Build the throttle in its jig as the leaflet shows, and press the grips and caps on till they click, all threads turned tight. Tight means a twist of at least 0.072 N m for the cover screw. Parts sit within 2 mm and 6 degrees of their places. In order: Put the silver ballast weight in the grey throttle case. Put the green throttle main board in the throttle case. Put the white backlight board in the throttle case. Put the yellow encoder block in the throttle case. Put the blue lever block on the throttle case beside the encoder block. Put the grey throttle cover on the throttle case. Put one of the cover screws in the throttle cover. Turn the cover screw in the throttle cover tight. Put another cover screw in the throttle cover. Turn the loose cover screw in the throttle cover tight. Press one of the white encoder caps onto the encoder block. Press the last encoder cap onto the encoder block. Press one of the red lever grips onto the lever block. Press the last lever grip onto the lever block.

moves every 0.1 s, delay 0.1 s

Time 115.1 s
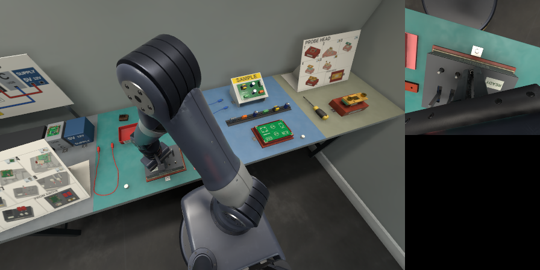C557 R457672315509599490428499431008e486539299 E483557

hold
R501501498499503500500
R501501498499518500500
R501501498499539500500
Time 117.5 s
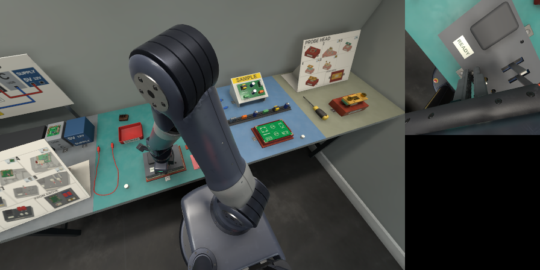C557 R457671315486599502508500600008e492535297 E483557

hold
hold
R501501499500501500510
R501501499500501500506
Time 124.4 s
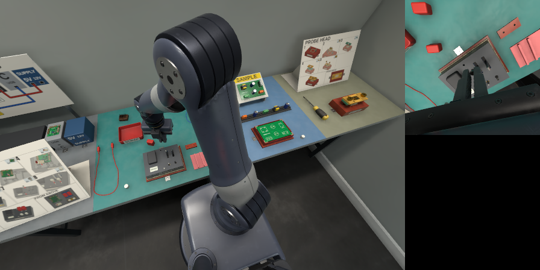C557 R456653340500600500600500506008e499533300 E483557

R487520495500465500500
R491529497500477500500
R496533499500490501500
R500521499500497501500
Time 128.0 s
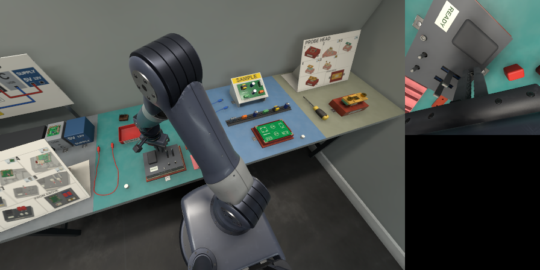C557 R450671338500600500407500537008e486542308 E483557

R501500500500554500500
R501500500500554501500
R501500500500553501500
R501500500500553500500
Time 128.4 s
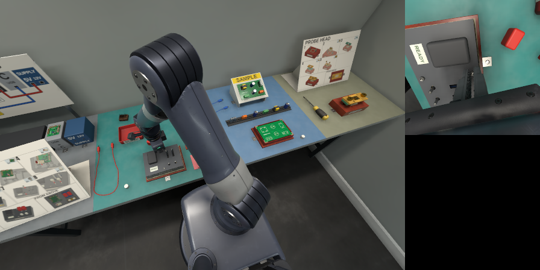C557 R450671338499600499464500593008e486542308 E483557

R501500500500554500500
R501500500500550500500
R501500500500531500500
hold
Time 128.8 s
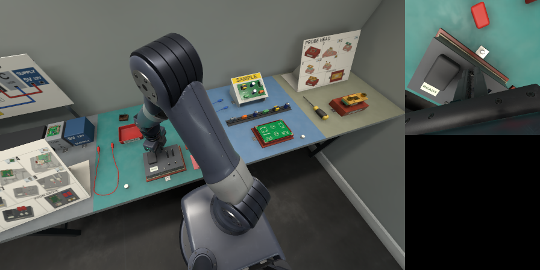C557 R450671338499600500537501593008e486542308 E483557

hold
R501500499500500500500
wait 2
R501500499500500500510
R501500499500500500506
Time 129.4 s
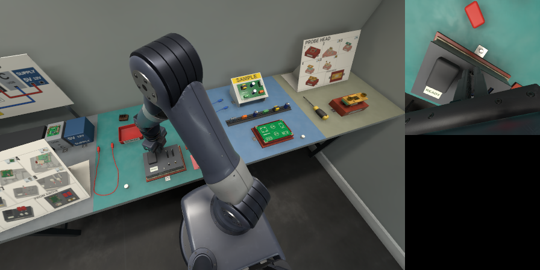C557 R450671338499600500540501591008e486542308 E483557

hold
hold
R501499500500496500500
R501499500500477500500
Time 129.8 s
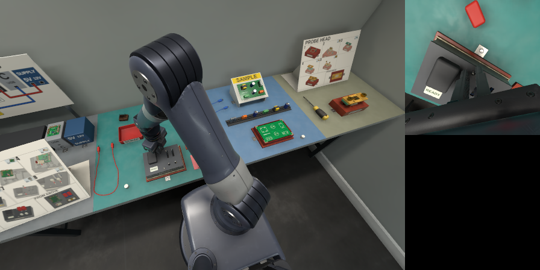C557 R450671337500600500540500592014e486542308 E483557

R501499500500458500500
R501499500500449500500
R501500500500446500500
R501500500500447500500
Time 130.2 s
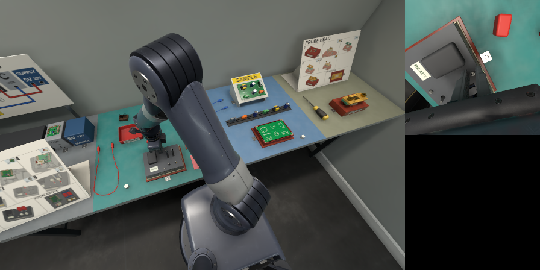C557 R450671338500600500477500597014e486542308 E483557

R501499500500447500500
R501499500500447500500
R501500500500447500500
R501500500500446500500
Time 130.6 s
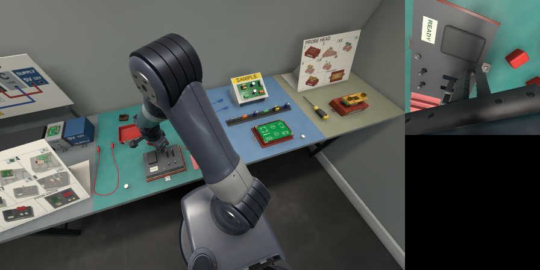C557 R450671338500600500414500551014e486542308 E483557

R501499499500447500500
R501499499500447500500
R501500500500446500500
R501500500500446500500
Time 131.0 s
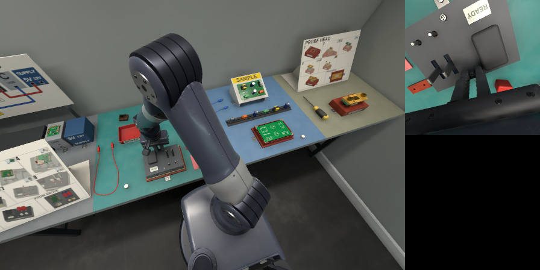C557 R450671338500600500404500472014e486542307 E483557

R501499500500446500500
R501499500500447500500
R501500500500447500500
R501500500500447500500
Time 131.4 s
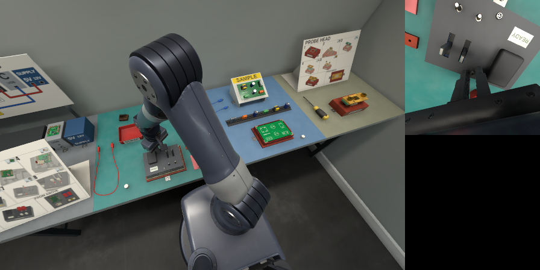C557 R450672338500600500455500411014e486542308 E483557

R501499500500447500500
R501499499500446500500
R501499499500447500500
R501500500500446500500
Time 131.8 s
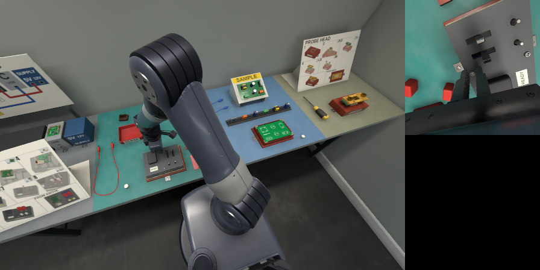C557 R450672338500600500533500406014e486542308 E483557

R501500500500446500500
R501500500500447500500
R501499500500447500500
R501499500500446500500
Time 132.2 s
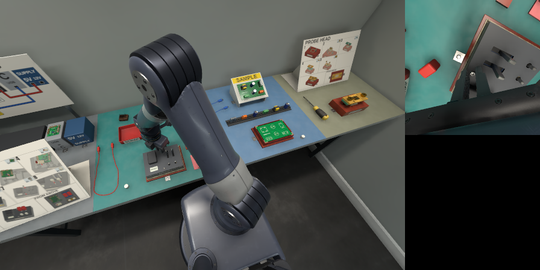C557 R450672338500600499592500460014e486542308 E483557

R501499500500446500500
R501500499500446500500
R501500499500451501500
R501499500500470501500
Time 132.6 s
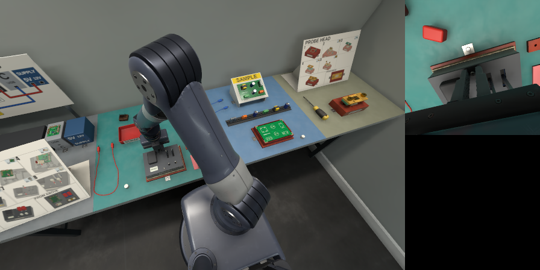C557 R450672337500600499592500539014e486542308 E483557

R501499500500489500500
hold
R501500500500500500486
R501499500
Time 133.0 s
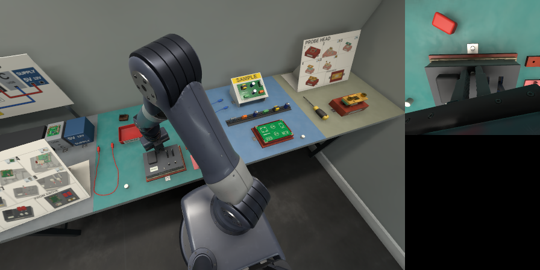C557 R450672338500600499584500555014e486542308 E483557

hold
hold
R500499500500504500500
R500499500500523500500
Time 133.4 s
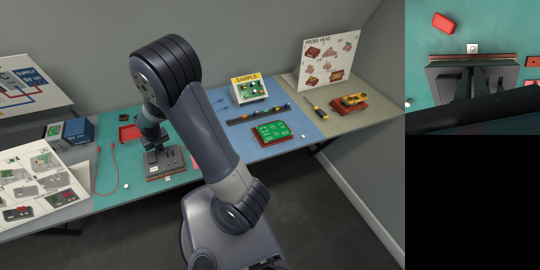C557 R450672338500600499584500554008e486542308 E483557

R500499500501543501500
R500499500501552501500
R500499499500553500500
R500499499500553500500
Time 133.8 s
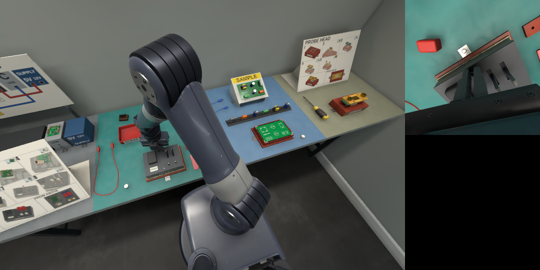C557 R450672338500600500600500494008e486542308 E483557

R500499500500553501500
R500499500500554501500
R500499500500554500500
R500499500500554500500
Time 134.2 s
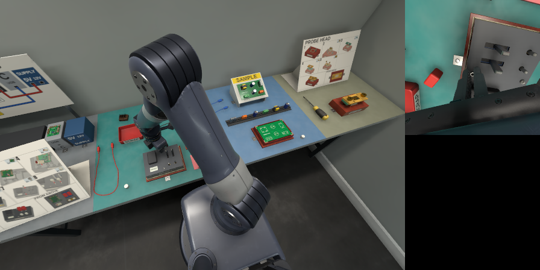C557 R450672338500600500564500423008e486542308 E483557

R500499500500553501500
R500499500500554501500
R500499500500553500500
R500499500500553500500
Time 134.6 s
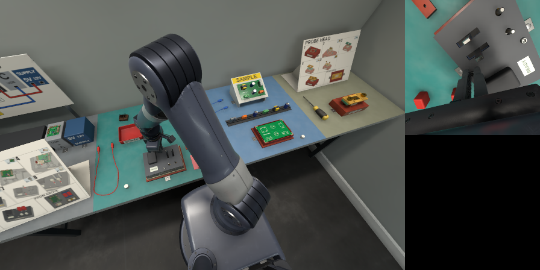C557 R450672338500600500488500401008e486542308 E483557

R500499500500553501500
R500499500500553501500
R500499500500554500500
R500499500500554500500
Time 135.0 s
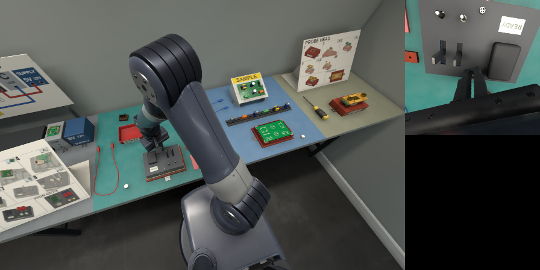C557 R450672338500600500420500441008e486542308 E483557

R500499500500554500500
R500499500500554500500
R500499500500554500500
R500499500500553500500
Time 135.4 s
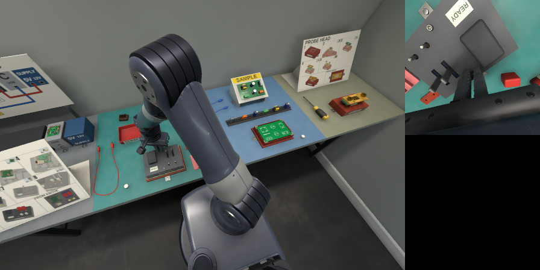C557 R450672338500600499402500519008e486542308 E483557

R500499500501553501500
R500499500501553501500
R500499500500553500500
R500499499500553500500
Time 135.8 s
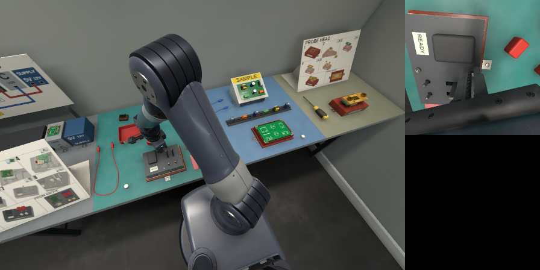C557 R450672338500600500446500584008e486542308 E483557

R500499499500553501500
R501499499500554501500
R501499500500550500500
R501499500500531500500
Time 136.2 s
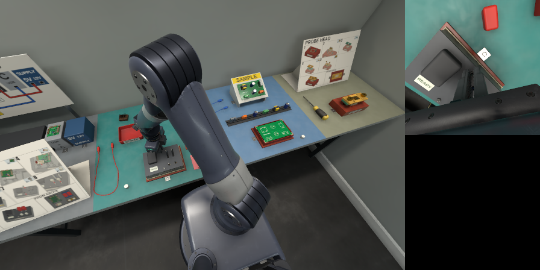C557 R450672338500600500523500597008e486542308 E483557

R500499500500510500500
R500499500500502500500
hold
hold
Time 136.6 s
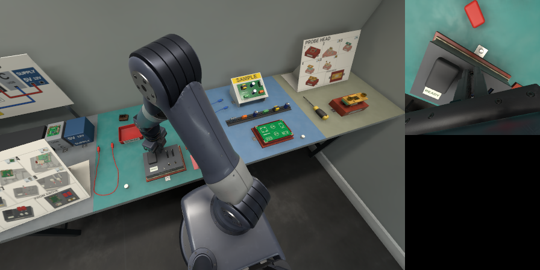C557 R450672338500600500541500591008e486542308 E483557

R500499500500500501510
R500499500500500501506
R501499499
hold
R501499500500496500500
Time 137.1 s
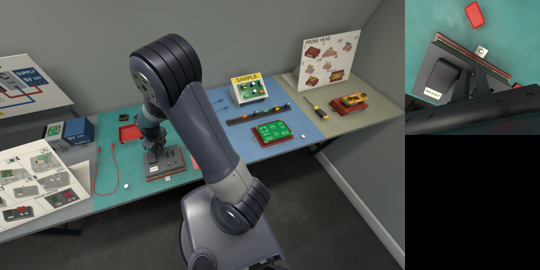C557 R450672338499600500541501591014e486542308 E483557

R501499500500477500500
R501499500500457500500
R501499499500448500500
R501500500500447500500
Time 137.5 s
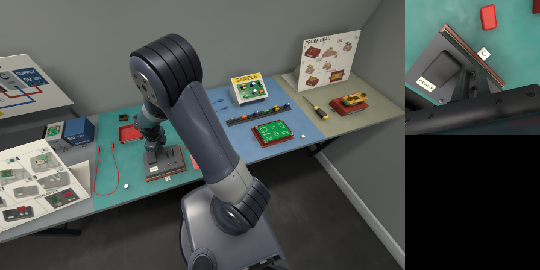C557 R450672338500600499508501600014e486542308 E483557

R501500500500446500500
R501499500500447500500
R501499499500447500500
R501499499500447500500
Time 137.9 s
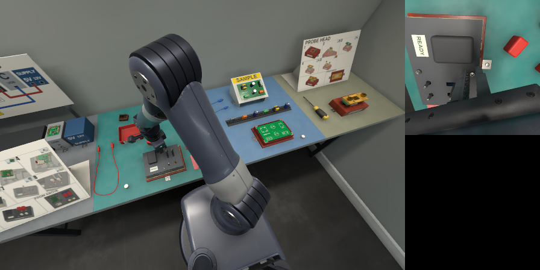C557 R450672338500600499433500574014e486542308 E483557

R501499500500446500500
R501499500500446501500
R501500500500447501500
R502500500500447500500
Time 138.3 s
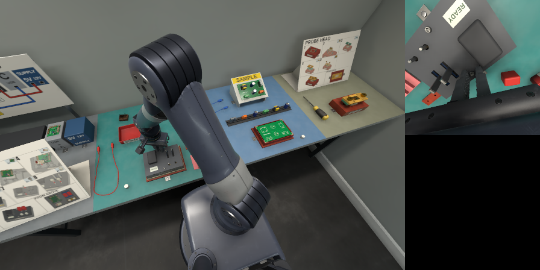C557 R450672338500600500400500502014e486542308 E483557

R502500500500447500500
R501499500500447500500
R501499499500447500500
R501499499500446500500
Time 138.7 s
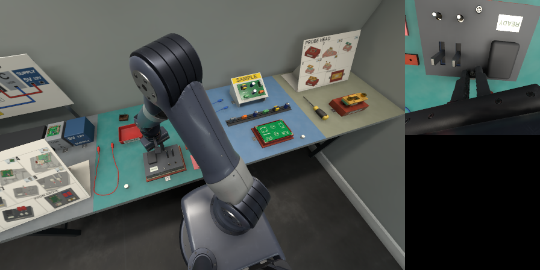C557 R450672338500600499430499429014e486542308 E483557

R501499500500447500500
R501499500501447500500
R501500500501446500500
R501500500500447500500
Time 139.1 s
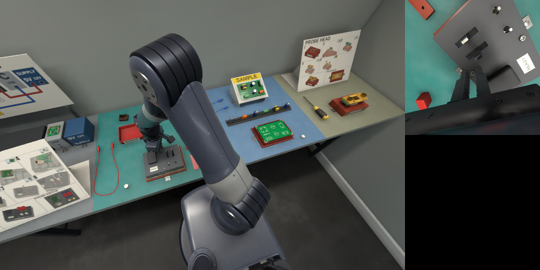C557 R450672338500600500504500400014e486542308 E483557

R501500500500446500500
R501499500500446500500
R501499499500446500500
R501499499500446500500
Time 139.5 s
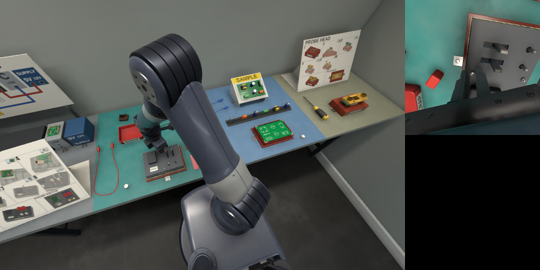C557 R450672338500600500575500434014e486542308 E483557

R501500500500447500500
R501500500500447500500
R501499500500447500500
R501499500500451500500
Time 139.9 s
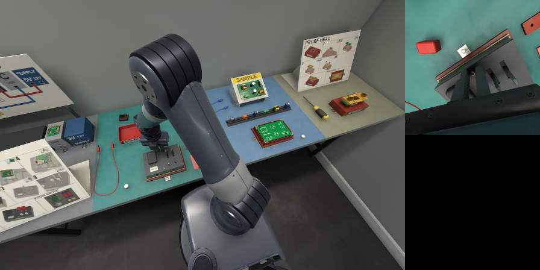C557 R450672338500600500599500510014e486542308 E483557

R501500500500470501500
R501500499500489501500
R501499499500498500500
R501499500500500500486
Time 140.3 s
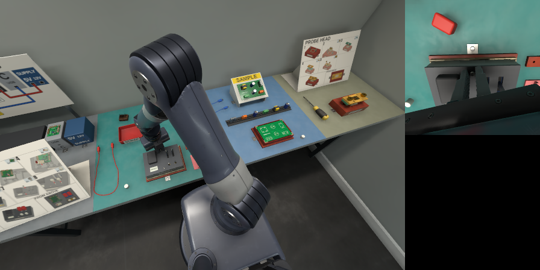C557 R450672338499600500584501555014e486542308 E483557

hold
hold
hold
hold
hold
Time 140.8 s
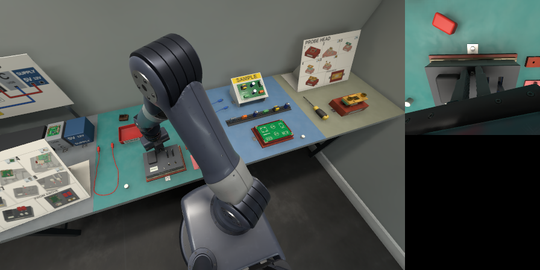C557 R450672338500600500583501555014e486542308 E483557

hold
hold
R500499499500504500500
R500499499500523500500
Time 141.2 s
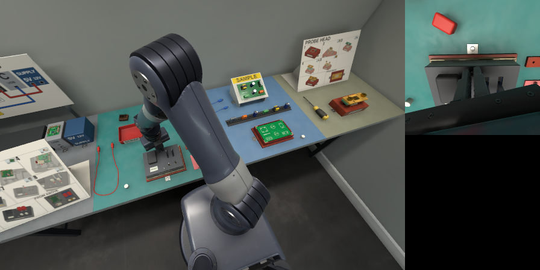C557 R450672338500600500584501555008e486542308 E483557

R500499500500543500500
R500499500500552500500
R500499500500554500500
R500499500500554500500
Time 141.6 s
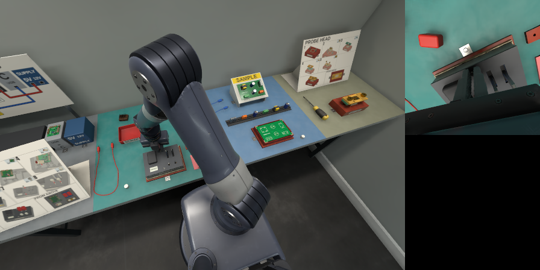C557 R450672338500600500600500505008e486542308 E483557

R500499500500554500500
R500499500500554500500
R500499500500554501500
R500499500500554501500
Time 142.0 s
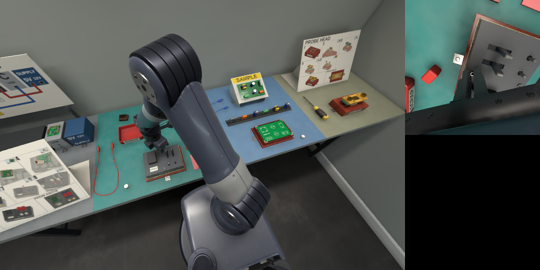C557 R450672338500600499572499430008e486542308 E483557

R500499500500554500500
R500499500500554500500
R500499500500553500500
R500499500500553500500
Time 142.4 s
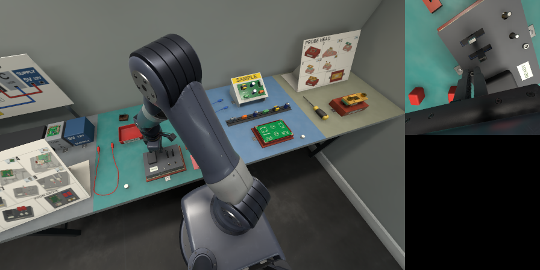C557 R450672338500600499497499400008e486542308 E483557

R500499500500553500500
R500499500501553501500
R500499500501553501500
R500499500500554500500
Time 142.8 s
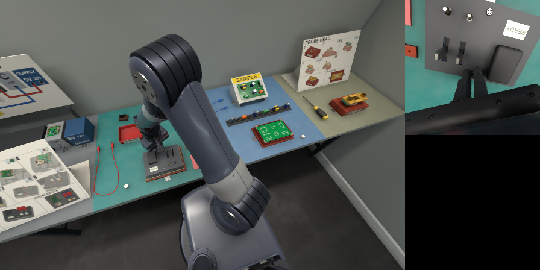C557 R450672338500600500426500432008e486542308 E483557

R500499500500554500500
R500499500500554501500
R500499500500553501500
R500499500500553500500
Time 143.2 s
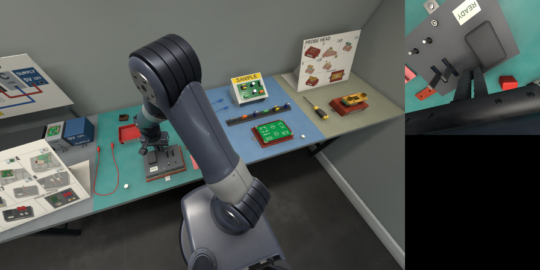C557 R450672338500600500400500508008e486542308 E483557

R500499500500553500500
R500499500500554501500
R500499500500553501500
R501499500500553500500
